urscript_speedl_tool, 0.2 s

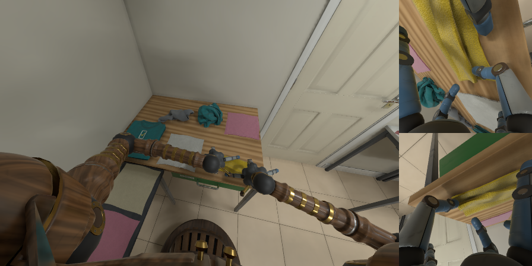R 307 770 348, 18 82 54, -11 -53 84, 51, tips 0 -35 179, 143 0 160, 0 35 178, -145 0 159. L 100 771 438, 17 82 54, 11 53 -84, 50, tips 0 35 179, 146 0 157, 0 -35 179, -146 0 157. Base. Head 11 49. Camera 1593, 0 76 65, 100 0 0

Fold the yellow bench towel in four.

speedl(in_tool([-0.002, 0.004, -0.009, 0.00, 0.00, 0.00]), a=5) # right
rq_move(189) # right
set_thumb([0.000, 0.000, 0.000]) # right
set_index([0.000, 0.000, 0.000]) # right
set_middle([0.000, 0.000, 0.000]) # right
set_ring([0.000, 0.000, 0.000]) # right
speedl(in_tool([0.001, -0.002, -0.010, 0.00, 0.00, 0.00]), a=5) # left
rq_move(189) # left
set_thumb([0.000, 0.000, 0.000]) # left
set_index([0.000, 0.000, 0.000]) # left
set_middle([0.000, 0.000, 0.000]) # left
set_ring([0.000, 0.000, 0.000]) # left
set_base([0.000, 0.000, 0.00])
set_head([0.00, 0.00])
